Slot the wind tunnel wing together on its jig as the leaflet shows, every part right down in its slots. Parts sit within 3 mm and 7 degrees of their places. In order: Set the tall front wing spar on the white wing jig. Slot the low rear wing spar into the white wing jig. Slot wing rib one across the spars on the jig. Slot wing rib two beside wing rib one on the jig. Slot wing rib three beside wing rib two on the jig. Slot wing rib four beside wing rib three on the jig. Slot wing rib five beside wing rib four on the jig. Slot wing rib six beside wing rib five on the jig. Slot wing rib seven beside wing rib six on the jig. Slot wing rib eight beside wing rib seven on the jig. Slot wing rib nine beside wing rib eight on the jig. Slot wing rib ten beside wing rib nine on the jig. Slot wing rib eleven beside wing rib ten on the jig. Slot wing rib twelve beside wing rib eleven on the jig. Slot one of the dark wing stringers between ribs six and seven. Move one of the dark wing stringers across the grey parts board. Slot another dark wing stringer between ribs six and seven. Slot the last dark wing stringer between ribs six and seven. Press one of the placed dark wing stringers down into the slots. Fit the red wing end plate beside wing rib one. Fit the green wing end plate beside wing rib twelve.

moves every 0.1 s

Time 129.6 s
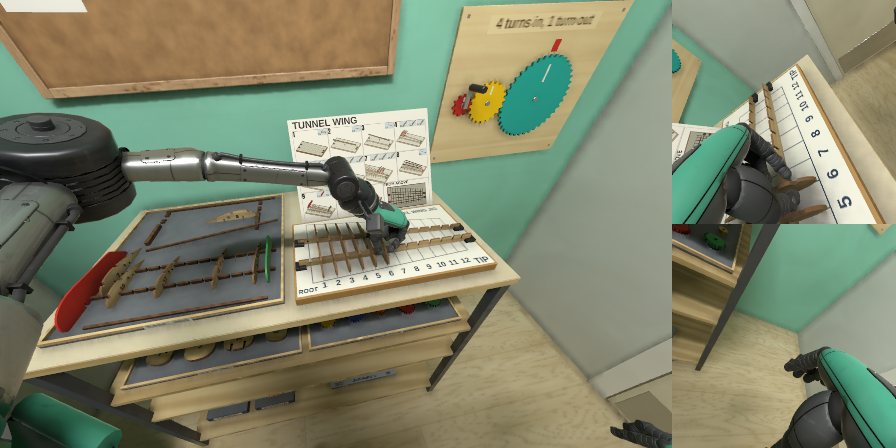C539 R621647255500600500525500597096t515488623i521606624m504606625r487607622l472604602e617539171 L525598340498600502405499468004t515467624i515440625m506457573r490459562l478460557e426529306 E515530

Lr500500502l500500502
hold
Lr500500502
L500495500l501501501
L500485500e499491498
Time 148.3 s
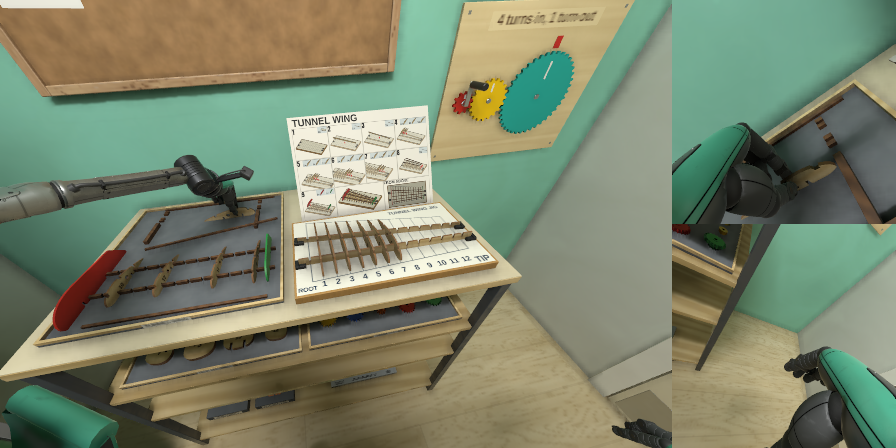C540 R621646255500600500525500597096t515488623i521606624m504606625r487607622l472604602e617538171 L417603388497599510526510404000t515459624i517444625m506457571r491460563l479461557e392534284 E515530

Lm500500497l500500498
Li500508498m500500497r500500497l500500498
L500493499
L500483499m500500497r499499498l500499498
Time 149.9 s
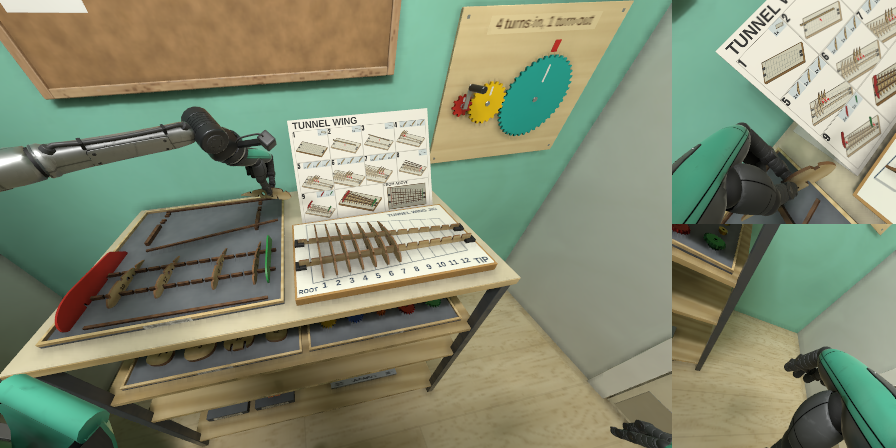C539 R621647255500600500525500597096t515488623i521606624m504606625r487607622l472604602e618539171 L456579377505600508478509403000t515459625i516445626m506456564r490458558l478459552e393528284 E515530

L553500483499520498500
L553500483499520498500e515494513
L552500483499520498500e516492513
L552499483499519498500
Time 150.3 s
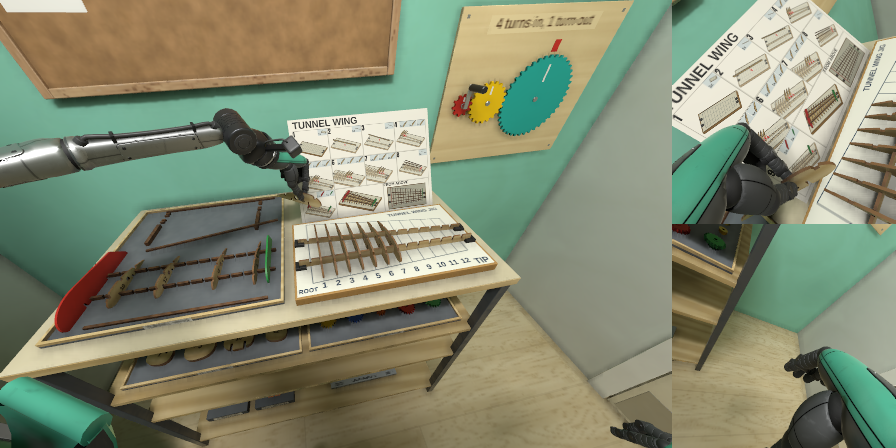C539 R621647255500600500525500597096t515488623i521606624m504606625r487607622l472604602e618539171 L478579370509600504451508413000t515459625i516445626m506456564r490458558l478459552e399526290 E515530

L553499483499519498500
L553500484499520498500
L552500484499520497500
L552500483500520497500e527501517
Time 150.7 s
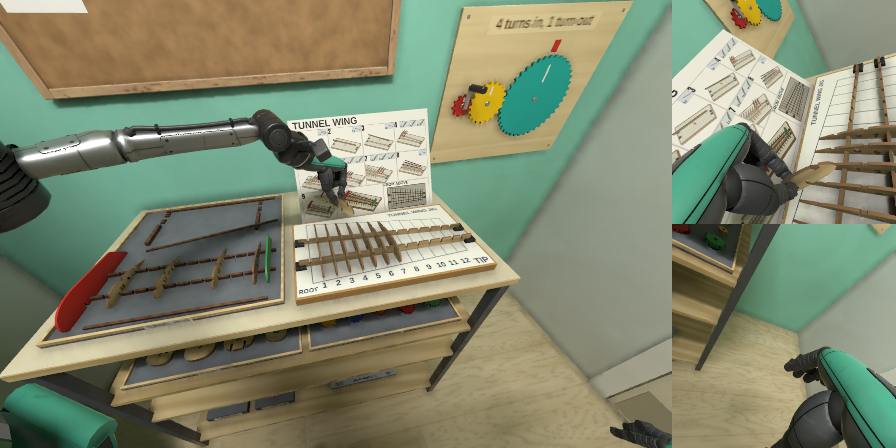C539 R621647255500600500525500597096t515488623i521606624m504606625r487607622l472604602e618539171 L500579363512599500429509430000t515459625i516445626m506456564r490458558l478459552e408526297 E515530

L553500483500519498500e531500517
L553500483499519498500e534503517
L553500483499520498500
L552500483500520498500
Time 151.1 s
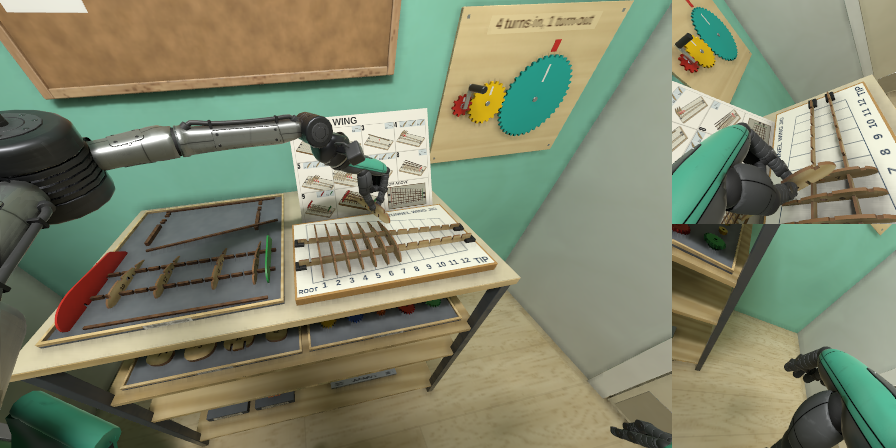C539 R621647255500600500525500597096t515488623i521606624m504606625r487607622l472604602e617539171 L522578357514599496413510452000t515459625i516445626m506456564r490458558l478459552e422528305 E515530

L545509485500517498500
L533524489500512498500
L519532494499507499500e517517505
L508530498
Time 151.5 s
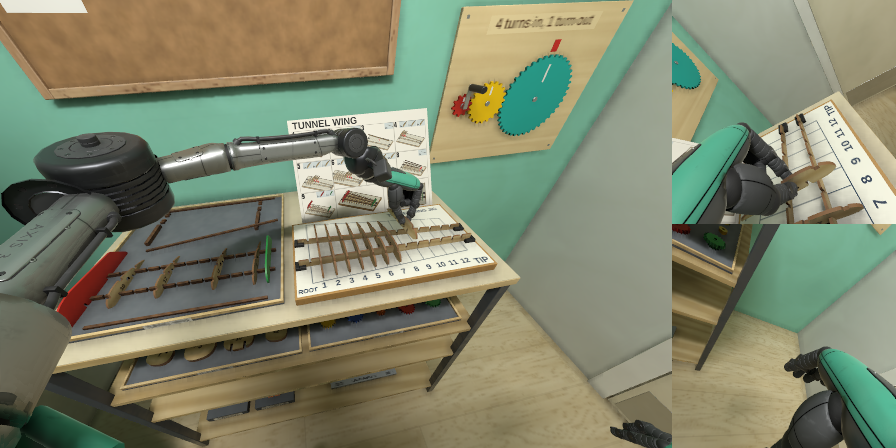C539 R621647255500600500525500597096t515488623i521606624m504606625r487607622l472604602e617539171 L536587352514599492405511470000t515459625i516445626m506456564r490458558l478459552e434535309 E515530

L501519500
L499509500
L499501500
hold
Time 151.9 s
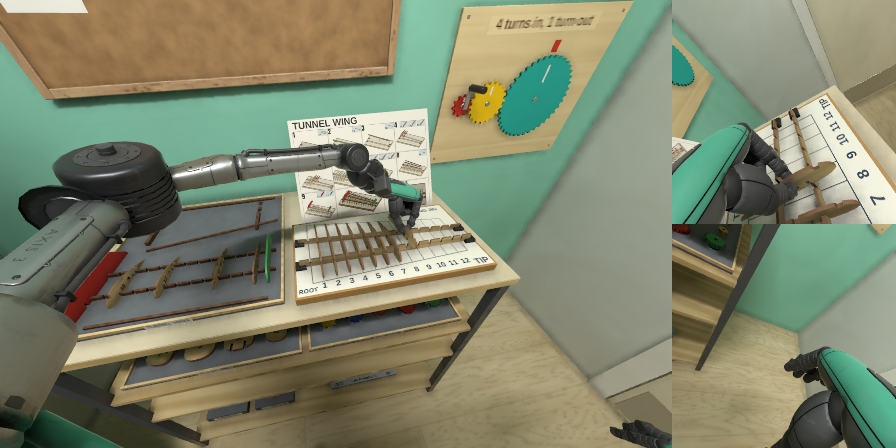C539 R621647255500600500525500597096t515488623i521606624m504606625r487607622l472604602e618539171 L537592352515599492405512470000t515459625i516445626m506456564r490458558l478459552e435537309 E515530

hold
L500500500
L500501500501501500500
L500503500501502500500
L499503499500503500500
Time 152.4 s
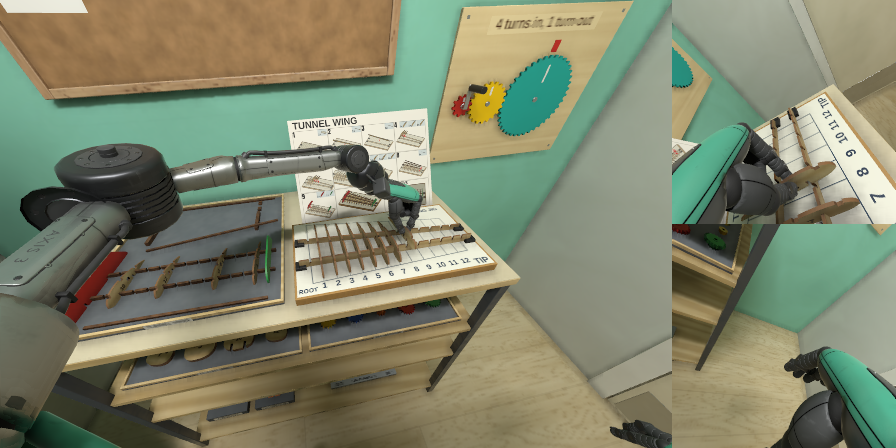C539 R621647255500600500525500597096t515488623i521606624m504606625r487607622l472604602e618539171 L537593352514599493405512472000t515459625i516445626m506456564r490458558l478459552e435538309 E515530

L499503499
L500504500
L500505500501500500500
L500505499503501500500
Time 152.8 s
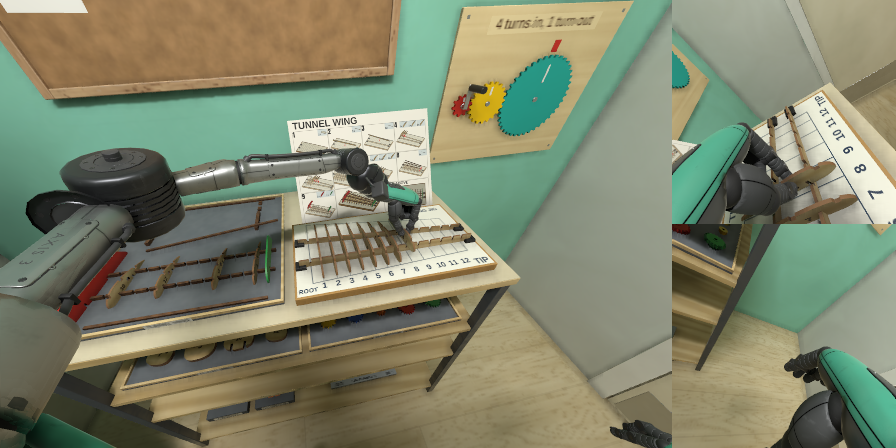C539 R621647255500600500525500597096t515488623i521606624m504606625r487607622l472604602e618539171 L537594352514599493404512473000t515459625i516445626m506456564r490458558l478459552e435539309 E515530

L500505498505500500500
L500505497506500501500
L500504497506500501500
L500504498505500501500
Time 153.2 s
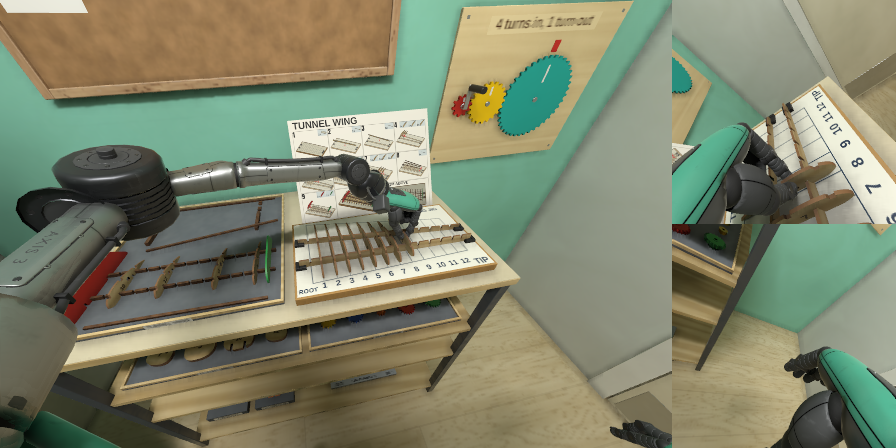C539 R621647255500600500525500597096t515488623i521606624m504606625r487607622l472604602e618539171 L537597351513599501404513474000t515459625i516445626m506456564r490458558l478459552e434538309 E515530

L501504499504500501500
L500505499
L500505499501500500500
L500505500
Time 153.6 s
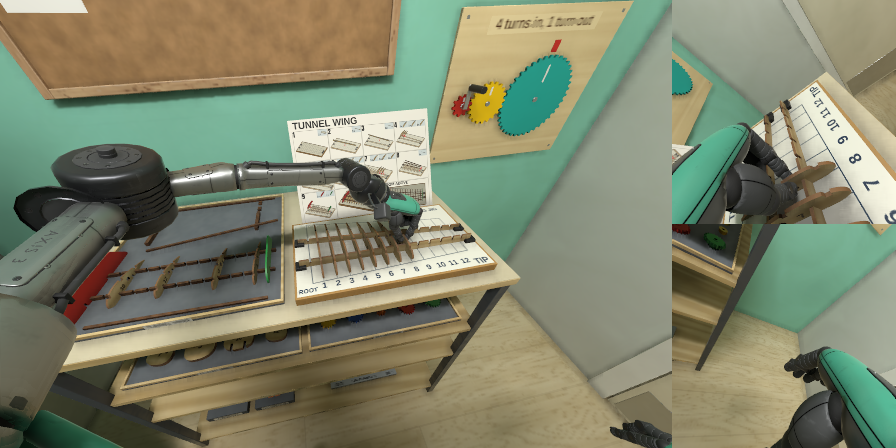C539 R621647255500600500525500597096t515488623i521606624m504606625r487607622l472604602e618539171 L537599351512599504404513475000t515459625i516445626m506456564r490458558l478459552e434538309 E515530

L500503500
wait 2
Lt501496499i501504499
Lt500501500i500501500
Li500499500
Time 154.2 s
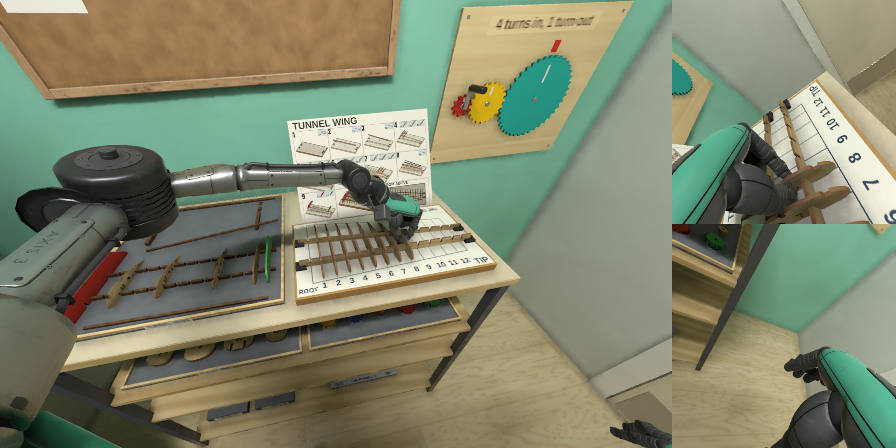C539 R621647255500600500525500597096t515488623i521606624m504606625r487607622l472604602e618539171 L537599351513599504404513475000t515459625i516444626m506456564r490458558l478459552e434538309 E515530

Lt500502500i500499500
Lt500502500i500498500
Lt500503500i499497500
Lt500506499i499495499m500500502r500500502l500501502
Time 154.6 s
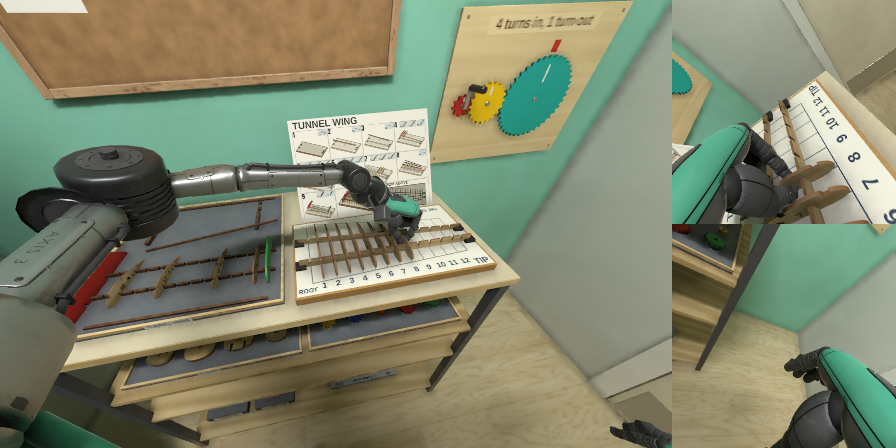C539 R621647255500600500525500597096t515488623i521606624m504606625r487607622l472604602e618539171 L537599351512599504404513475000t515462625i516442626m506456564r490458558l478459552e434538309 E515530

Li499497499m500500504l500501504
Lm500501504r500501506
Lt500504501m500500503l500500503
Lt500505501m500502504r500501505
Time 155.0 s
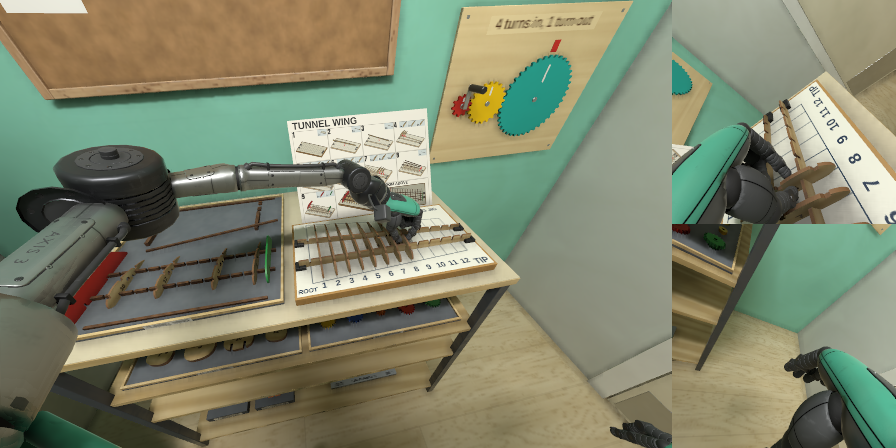C539 R621647255500600500525500597096t515488623i521606624m504606625r487607622l472604602e617539171 L537599351512599504404513475002t515464623i515439625m507456568r490459563l478460556e434538309 E515530

Lm500501504r500500502l500500502
L500501500t500505501m500501504r500500502
Lt500505501
L500495500t500505501m500499502e501494500
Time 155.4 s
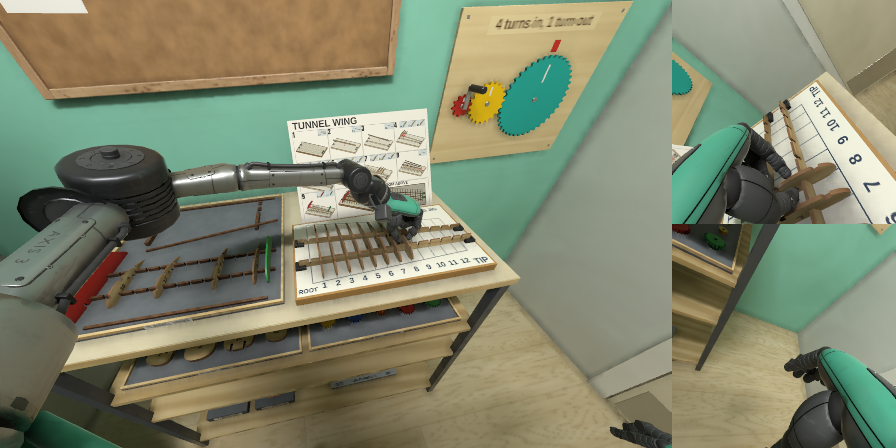C539 R621647255500600500525500597096t515488623i521606624m504606625r487607622l472604602e617539171 L537599351512599504404513475003t515466624i515439625m507457573r490459566l478460558e434538309 E515530

L500485500t500505501l501501501
L495473499
L486465498500500499500t500499500
L472470496500500498500t500497500
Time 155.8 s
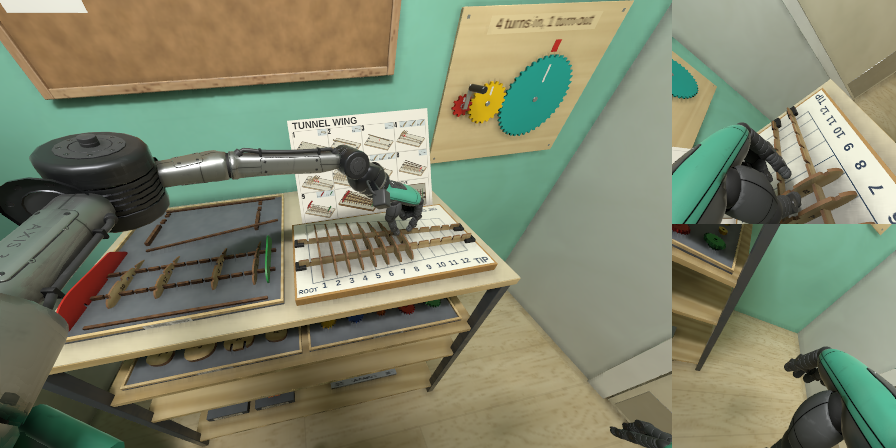C539 R621647255500600500525500597096t515488623i521606624m504606625r487607622l472604602e617539171 L535590351513599504404513475008t515470625i515439625m507457574r490460566l479461559e431533308 E515530

L457483494500500498500e456495486
L447495493500500497500e451501482
L444499492500500497500e449506477
L444501492500501497500e452510474
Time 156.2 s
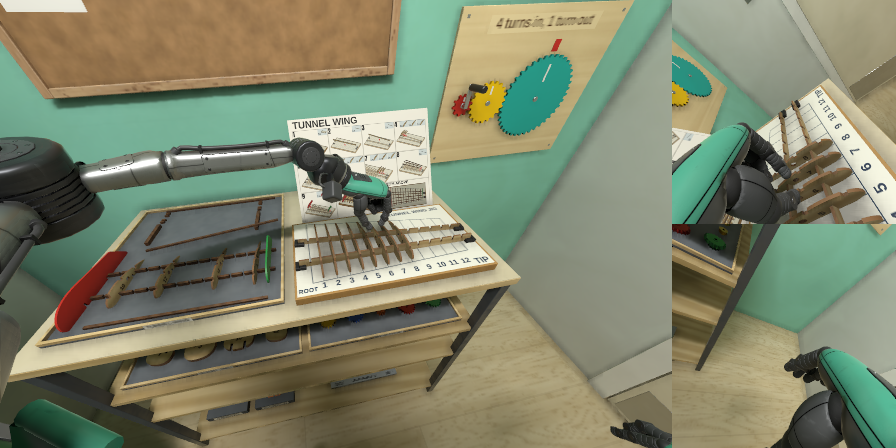C539 R621647255500600500525500597096t515488623i521606624m504606625r487607622l472604602e618539171 L516585348517598505405518474005t515467625i515439625m507457574r490460566l479461559e412533301 E515530

L444501492500501497500e454511470
L444501492e457511467
L444501492499500498500e460509464
L444502492499500497500e465509463
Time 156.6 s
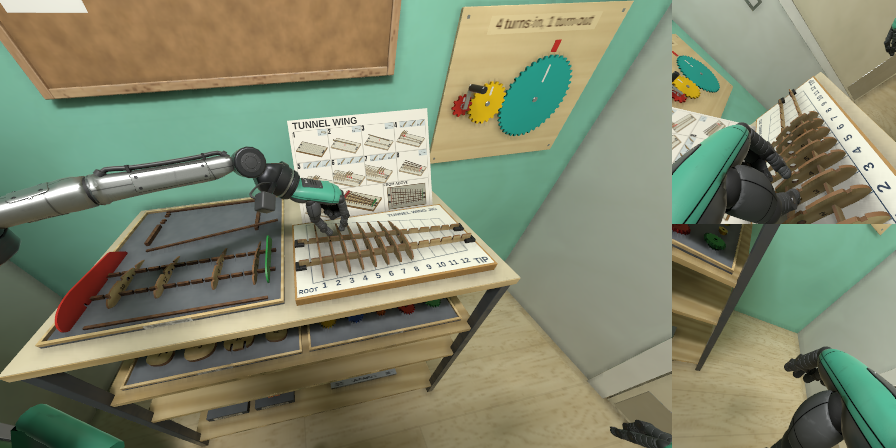C539 R621647255500600500525500597096t515488623i521606624m504606625r487607622l472604602e618539171 L493585344521598506406522475005t515467625i515439625m507457574r490460566l479461559e394537287 E515530

L444501492499501497500e468508461
L444500492500501497500e473507461
L444501492500501497500
L444501492500500497500
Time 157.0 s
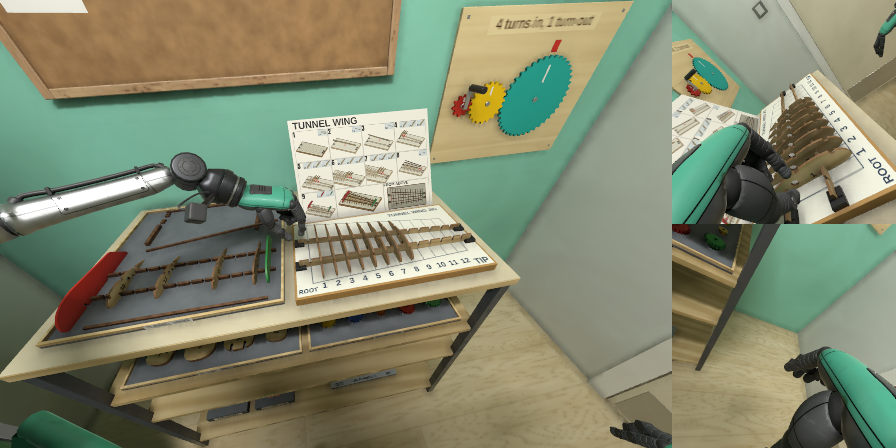C539 R621647255500600500525500597096t515488623i521606624m504606625r487607622l472604602e618539171 L471585340526596506407526476005t515467625i515439625m507457574r490460566l479461559e382540271 E515530

L444501492499500498500
L448506493499500498500
L456516495500501498500
L470523497
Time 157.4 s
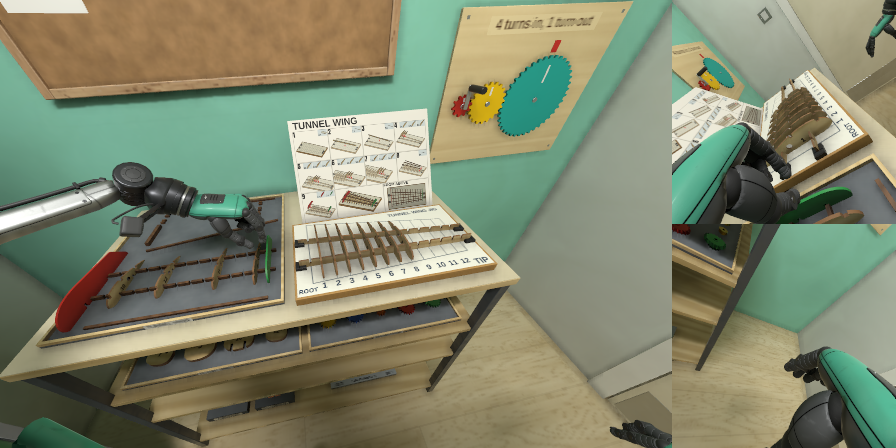C539 R621647255500600500525500597096t515488623i521606624m504606625r487607622l472604602e618539172 L450588337529595506408530476005t515467625i515439625m507457574r490460566l479461559e377541257 E515530

L486524498
L496518500499500500500
L500509500
hold
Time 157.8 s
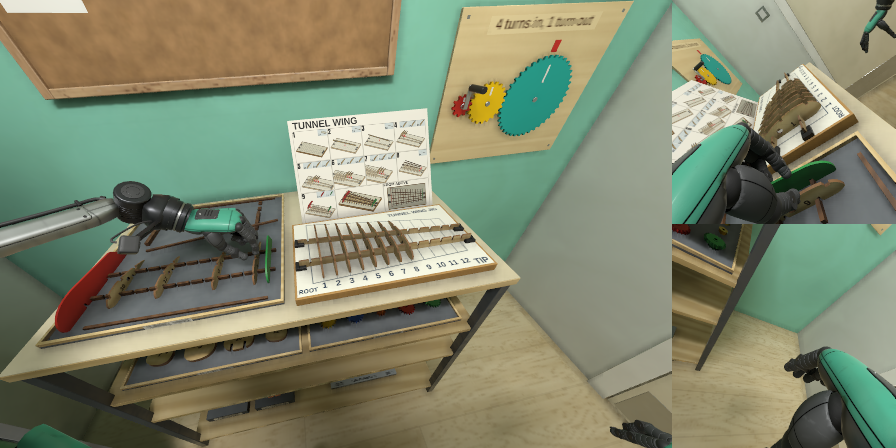C539 R621647255500600500525500597096t515488623i521606624m504606625r487607622l472604602e618539171 L447595337530595506408530476005t515467625i515439625m507457574r490460566l479461559e377542257 E515530

hold
hold
L501506501501499500500
L502511502
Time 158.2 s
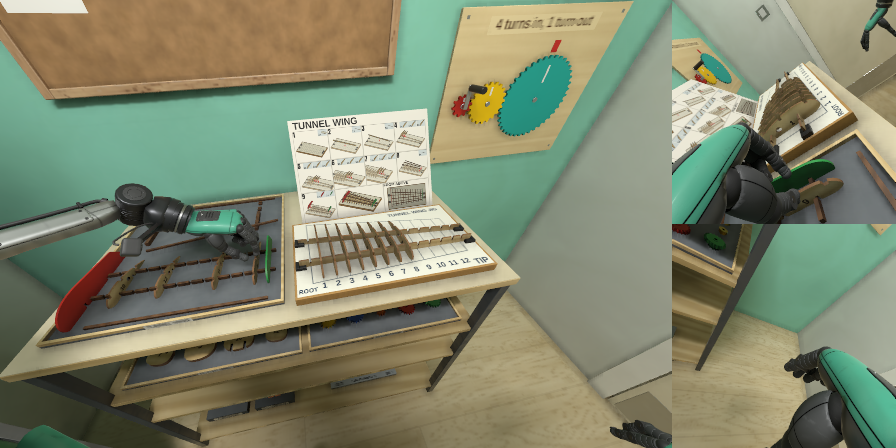C539 R621647255500600500525500597096t515488623i521606624m504606625r487607622l472604602e618539171 L447597337529595506408530475005t515467625i515439625m507457574r490460566l479461559e377542257 E515530

L502515502
L501514502
L501512500
L500509499
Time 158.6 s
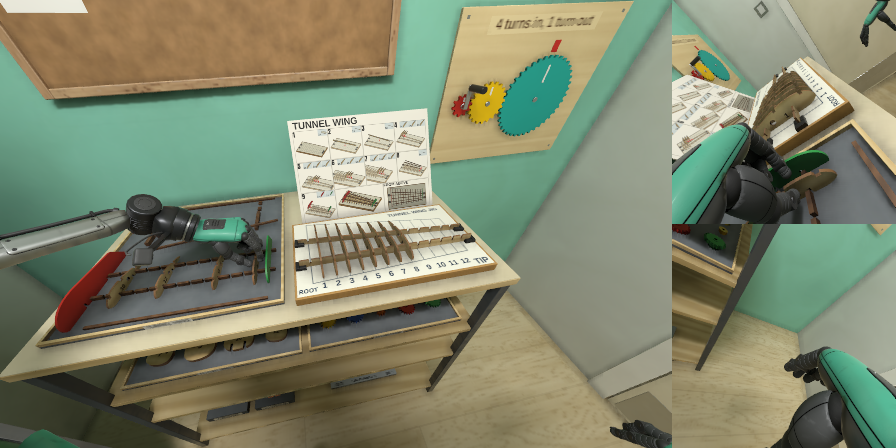C539 R621647255500600500525500597096t515488623i521606624m504606625r487607622l472604602e618539171 L447602337529595507408530475005t515467625i515439625m507457574r490460566l479461559e377542258 E515530

hold
hold
hold
Lt500494500i501505500
hold
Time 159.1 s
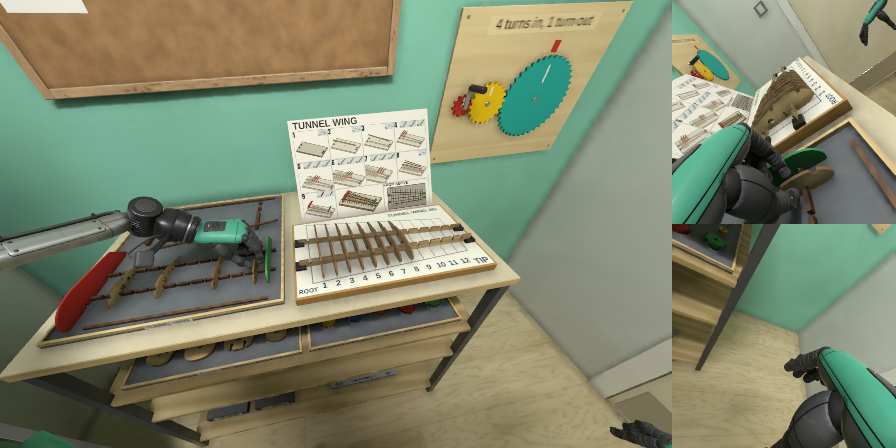C539 R621647255500600500525500597096t515488623i521606624m504606625r487607622l472604602e618539171 L447603337529595507408530475001t515465625i516441626m507457574r490460566l479461559e377542258 E515530

Lt500494499i501505500
Lt500494499i500505500
Lt500496500i500505500
Lt500498499i500503499
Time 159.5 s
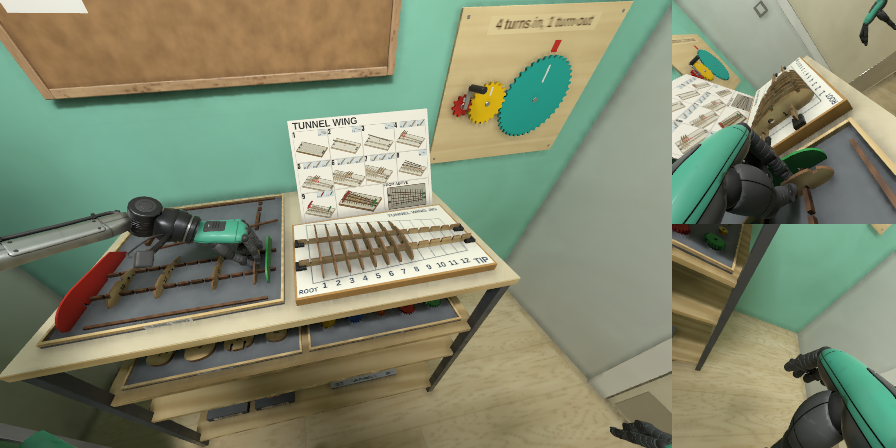C539 R621647255500600500525500597096t515488623i521606624m504606625r487607622l472604602e618539171 L447603337529595507408530475000t515461625i516445626m507457574r490460566l479461559e378542258 E515530

Lt500494498i501507497m500500498r500500498l500500498
Lt501493497m500500497r500500497
Lt501491497i501508497m500500497l501500497
Lm500500497r500500497
Lm500500497r500500497l501499498
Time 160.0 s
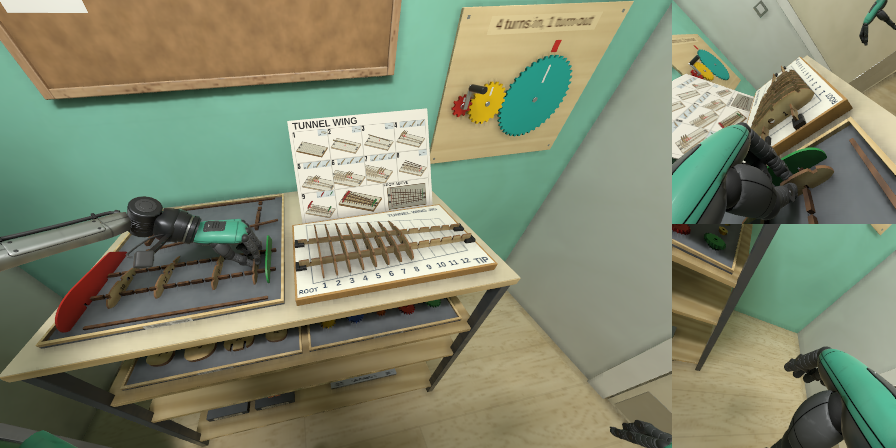C539 R621647255500600500525500597096t515488623i521606624m504606625r487607622l472604602e618539171 L447603337529595507408530475000t515460624i516446625m507456570r490460562l479461556e378542258 E515530

Lm500500497l500500498
Lm500500497r500500497l500500498
L501494500
L501484500m500500497r500499498l500499498
L500471500
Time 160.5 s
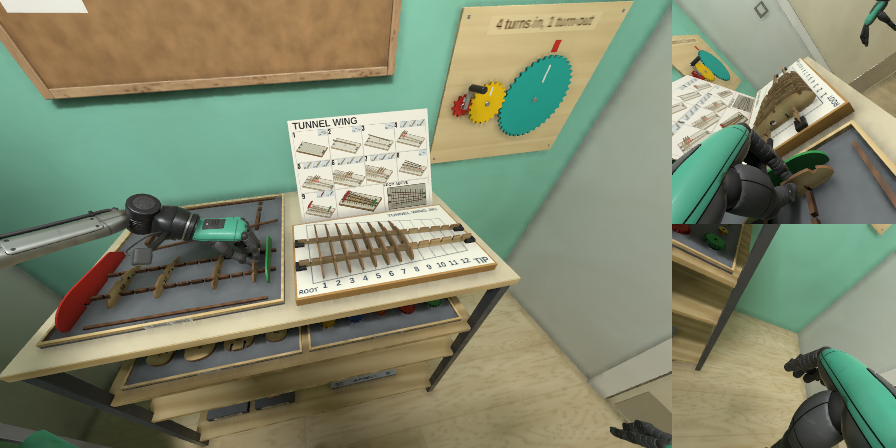C539 R621647255500600500525500597096t515488623i521606624m504606625r487607622l472604602e618539171 L447600337529595507408530475000t515460624i516446625m507456566r490460559l479460554e377542258 E515530

L500459500
L505454501m500499499r499499499l500499499
L513453502499500501500
L527465503498500502500
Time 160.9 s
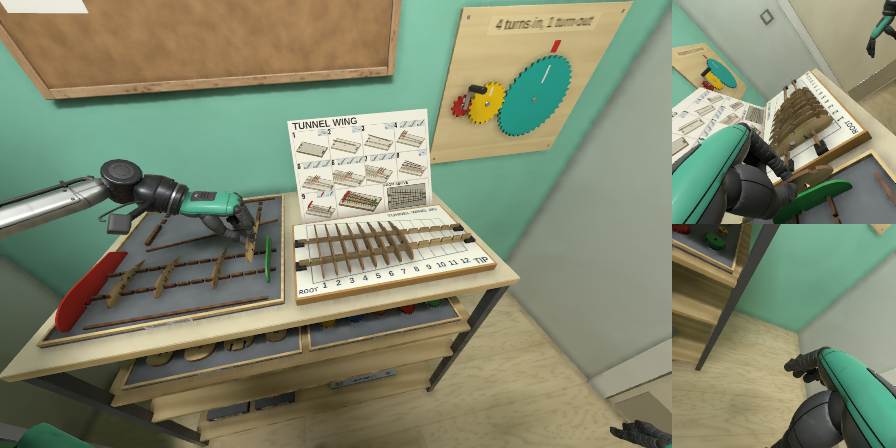C539 R621647255500600500525500597096t515488623i521606624m504606625r487607622l472604602e618539172 L450583338529595506408530475000t515460624i516446625m507455565r490458558l478459552e377541257 E515530

L542481506498500502500
L553495508498500502500
L556499508498500503500e517497539
L555500508498500503500e522493540
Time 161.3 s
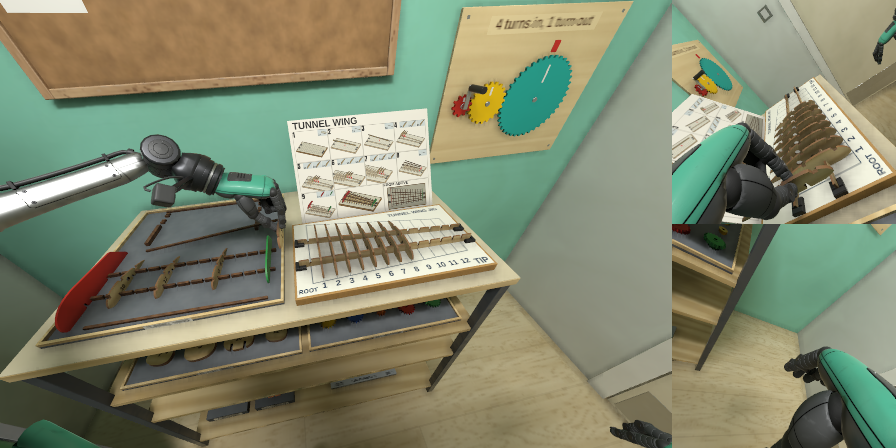C539 R621647255500600500525500597096t515488623i521606624m504606625r487607622l472604602e618539171 L469578341525597503407525474000t515460624i516446625m507455564r490458558l478459552e382540270 E515530

L554499508498500503500e525491539
L555499508498500502500e529492539
L555500508498500502500e534492539
L555500508498500502500e536492536
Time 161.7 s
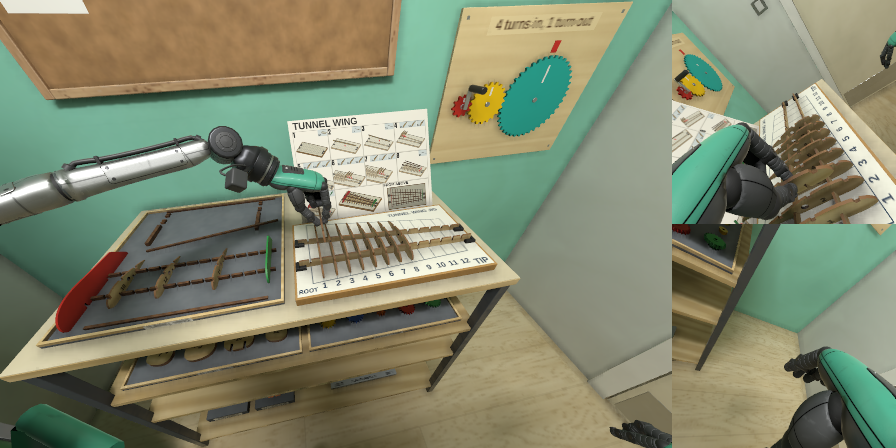C539 R621647255500600500525500597096t515488623i521606624m504606625r487607622l472604602e618539172 L491578344522598499406521474000t515460624i516446625m507455564r490458558l478459552e394537287 E515530

L555500508498500502500e540491534
L555500508498500503500
L555500508498500503500
L554500508498500502500
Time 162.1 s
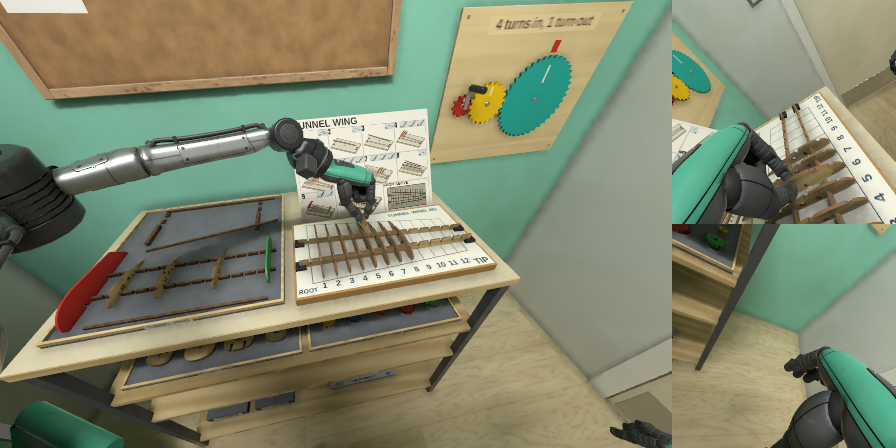C539 R621647255500600500525500597096t515488623i521606624m504606625r487607622l472604602e618539171 L514578348517598495405516474000t515460624i516446625m507455564r490458558l478459552e412533301 E515530

L554500508498500502500e550495521
L554500508498500502500e555492518
L555501508498500503500
L547510507499500502500
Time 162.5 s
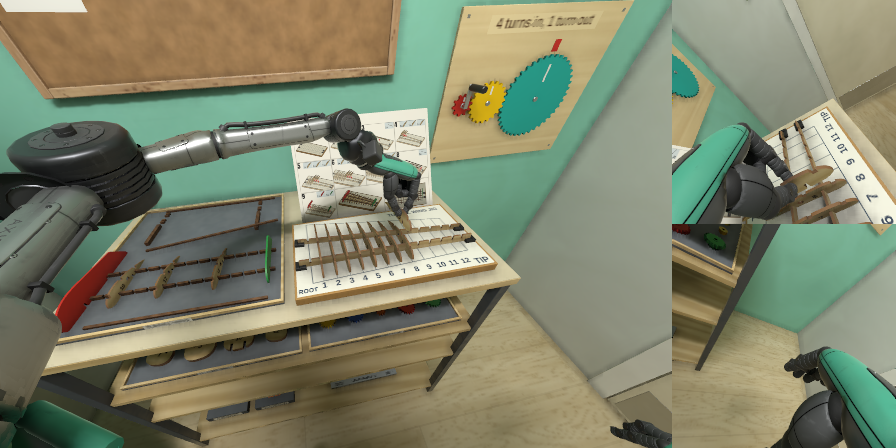C539 R621647255500600500525500597096t515488623i521606624m504606625r487607622l472604602e618539171 L536578351514599491404511474000t515460624i516446625m507455564r490458558l478459552e434531308 E515530

L533525505
L516532504500500500500
L505530503
L500520501
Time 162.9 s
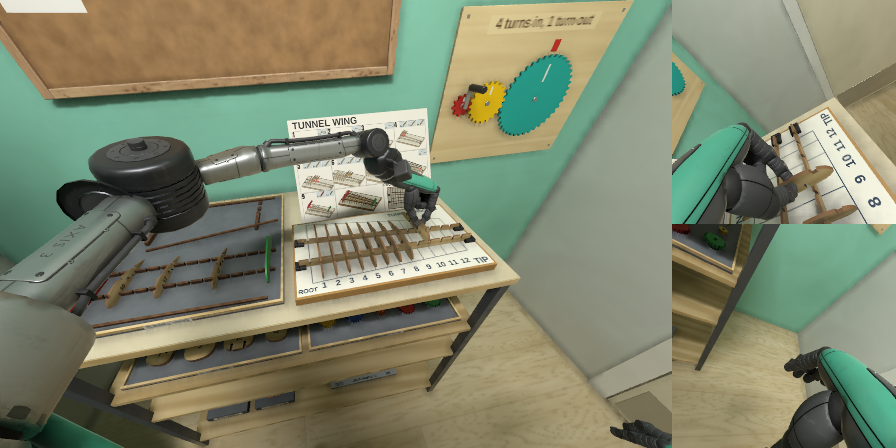C539 R621647255500600500525500597096t515488623i521606624m504606625r487607622l472604602e617539171 L545589352512599489404509474000t515460624i516446625m507455564r490458558l478459552e444537310 E515530

L499509500
hold
hold
L499501500501499499500
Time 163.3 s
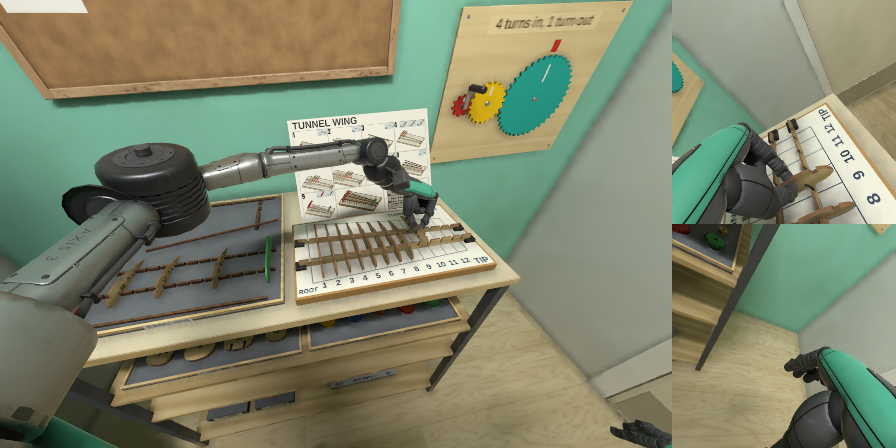C539 R621647255500600500525500597096t515488623i521606624m504606625r487607622l472604602e617539171 L545591353513599490404510474000t515460624i516446625m507455564r490458558l478459552e444538310 E515530

L499502500501498498500
L498503500501498497500
L499503500501498497500
L499504500501499498500
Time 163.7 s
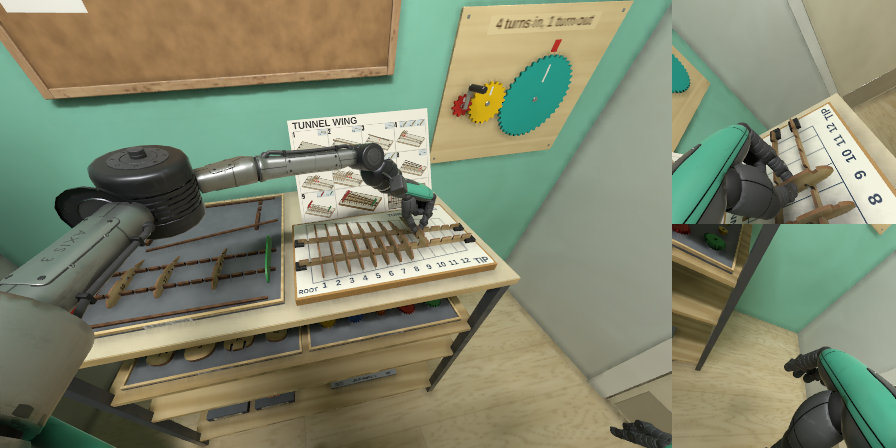C539 R621647255500600500525500597096t515488623i521606624m504606625r487607622l472604602e618539171 L545592353516598492405513472000t515460624i516446625m507455564r490458558l478459552e442539310 E515530

L499505500e498499500
L499505499501500500500
L500505499503500500500
L501504498505500500500
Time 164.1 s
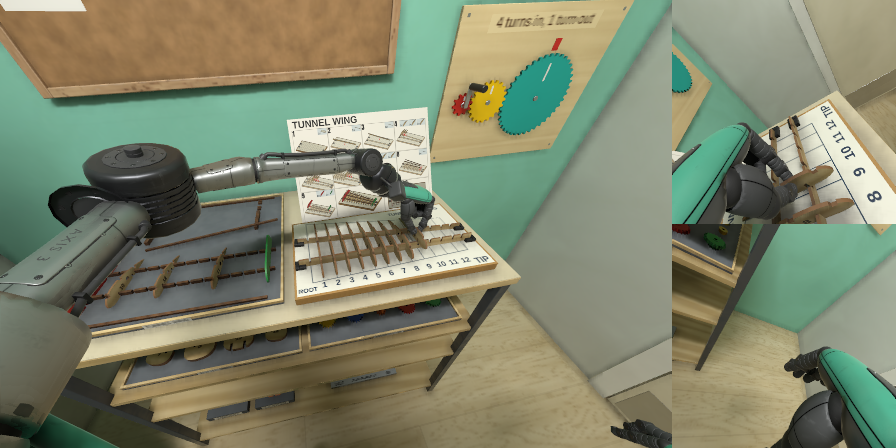C540 R621647255500600500525500597096t515488623i521606624m504606625r487607622l472604602e617539171 L545594352517598494405515472000t515460624i516446625m507455564r490458558l478459552e441538310 E515530

L500504497506500501500
L500503497506500501500
L500504497506500501500
L500505498
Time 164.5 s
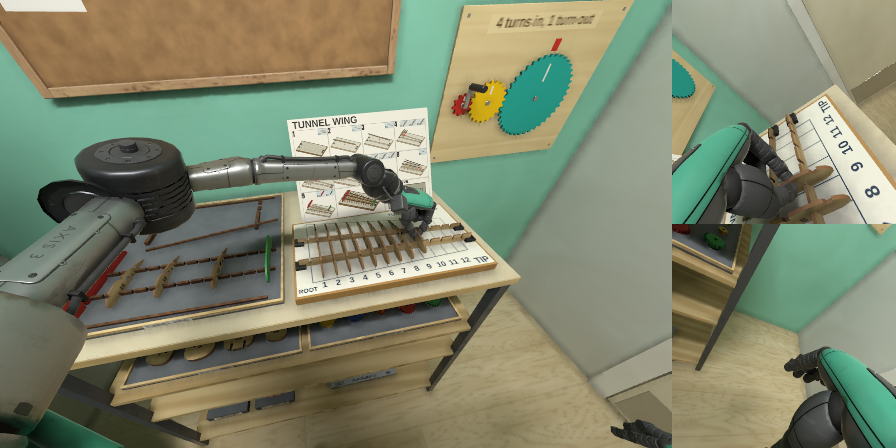C540 R621647255500600500525500597096t515488623i521606624m504606625r487607622l472604602e617539171 L545596352516599502405516473000t515460624i516446625m507455564r490458558l478459552e440536310 E515530

L500505500502500501500
L500505500
L500505500501500500500
L500504500
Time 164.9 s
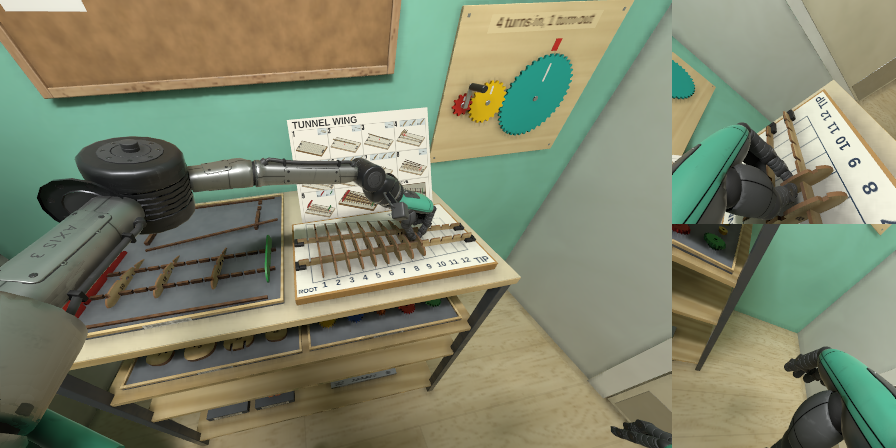C540 R621647255500600500525500597096t515488623i521606624m504606625r487607622l472604602e617539171 L545598352515599504405516473000t515460624i516446625m507455564r490458558l478459552e440536310 E515530

hold
hold
Lt501496499i501504499
Lt500501500i500501500
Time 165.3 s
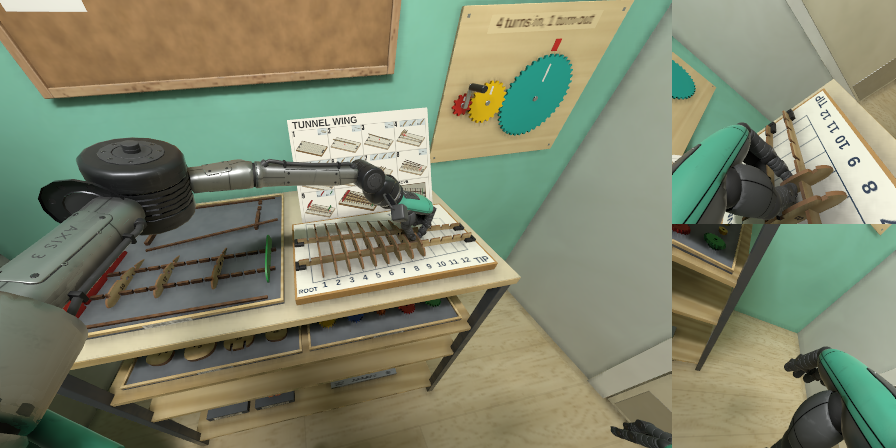C539 R621647255500600500525500597096t515488623i521606624m504606625r487607622l472604602e617539171 L545598352515599505405516473000t515460624i516445626m507455564r490458558l478459552e440537310 E515530

Li500499500
Lt500502500i500499500
Lt500502500i500498500
Lt500503500i499497500
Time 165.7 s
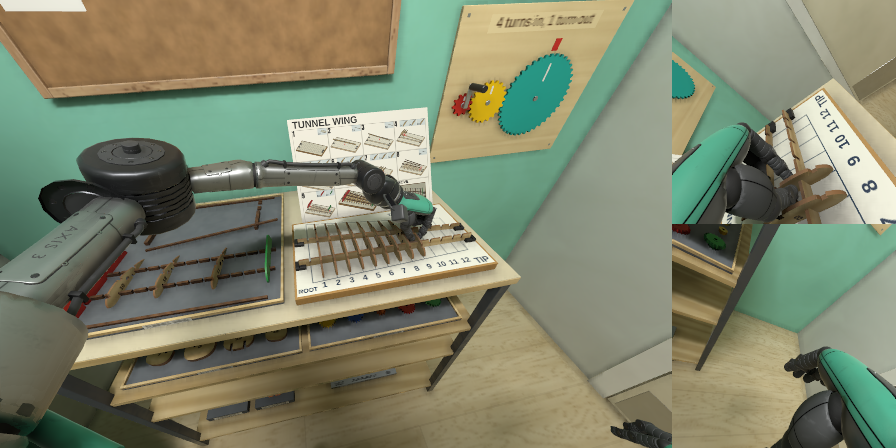C540 R621647255500600500525500597096t515488623i521606624m504606625r487607622l472604602e617539171 L545599352515599505405516473000t515463624i516444626m507455565r490458558l478459552e440537310 E515530

Lt500504500i499496500
Lm500500502r500500502l500501502
hold
Lt500502500
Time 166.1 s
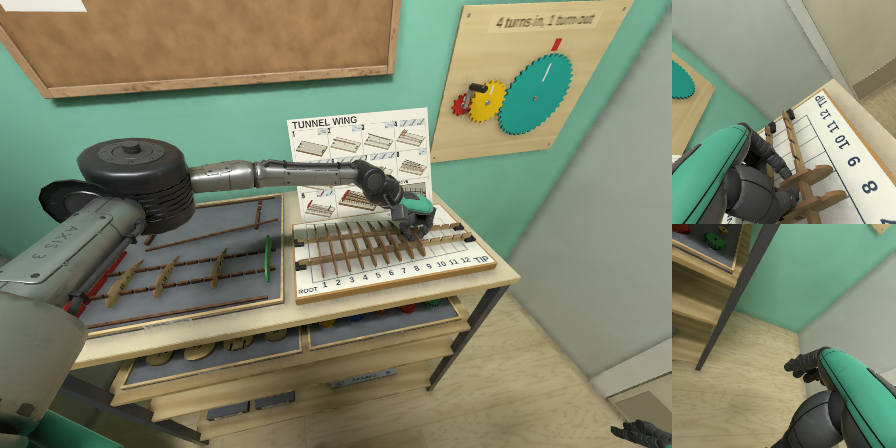C540 R621647255500600500525500597096t515488623i521606624m504606625r487607622l472604602e617539171 L545599352515599505405516473003t515465624i516440626m507455566r490458560l478460554e440537310 E515530

Lm500500502r500500502l500500502
L500500500t500502500
L501500500r500501501l501500501
Lt500503501m500501501
L501494500
